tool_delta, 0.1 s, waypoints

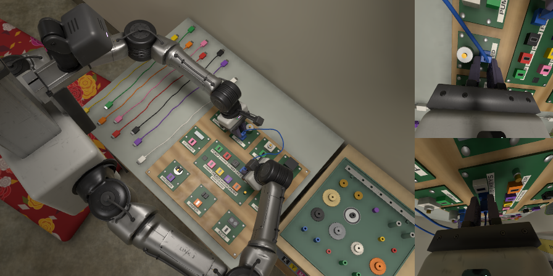R 150 1131 298, -31 91 29, -68 0 -73, 17. L 121 1132 448, 31 91 -29, -68 0 -73, 17. Base. Camera 1185, 1 94 35, 100 -1 0

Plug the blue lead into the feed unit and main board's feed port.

R505501511501502500483 L495501511501499500484 B500500500
